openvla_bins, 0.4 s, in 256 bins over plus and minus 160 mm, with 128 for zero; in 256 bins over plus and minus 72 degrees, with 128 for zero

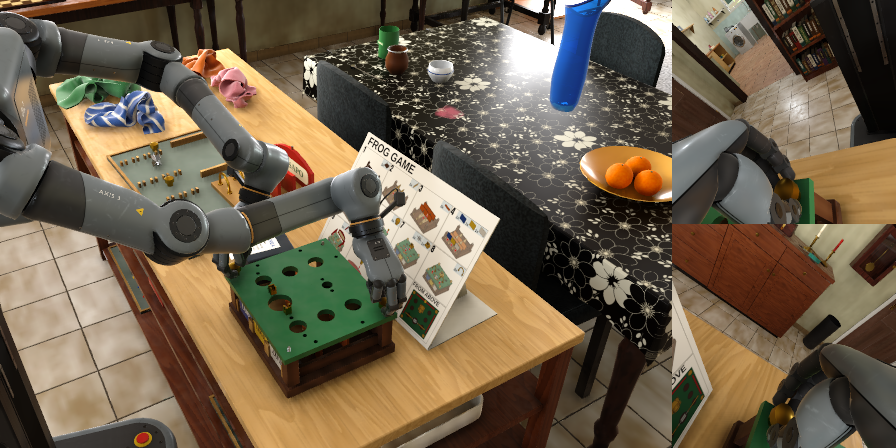R 95 145 1265, -1 81 59, 39 54 -74, 17, tips 15 29 123, 25 63 124, 6 63 124, -14 43 56. L -205 83 1356, 1 82 58, 54 -49 69, 17, tips 16 -30 123, 25 -64 124, 6 -63 124, -14 -42 56. Base. Camera 983, -1 -82 -58

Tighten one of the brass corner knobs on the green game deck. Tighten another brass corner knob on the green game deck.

128 128 128 127 125 126 49 125 115 131 128 133 130 128 134 130 128 128 128 128 128 128 128 125 126 48 125 145 133 129 118 131 128 120 131 128 128 128 128 128 128
